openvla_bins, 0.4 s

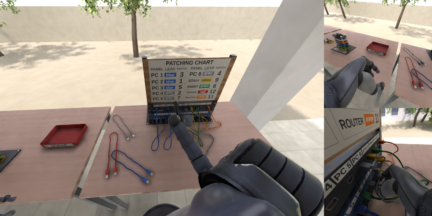R 166 79 797, -3 13 99, 100 -4 4, 0, tips 12 41 123, 16 59 125, 6 43 72, -10 40 63, -21 39 57. L -501 323 354, 47 28 84, 68 49 -54, 17, tips 15 -24 124, 15 -70 125, 7 -43 74, -10 -40 66, -21 -39 60. Base. Head -35 42. Camera 1471, 0 -75 -67

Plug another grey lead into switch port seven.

124 124 132 128 128 128 1 129 134 125 130 122 125 128 128 125 128 129 125 128 128 125 128 129 127 128 128 128 46 128 128 128 128 128 128 128 128 128 128 128 128 128 128 128 128 128 128 128 128
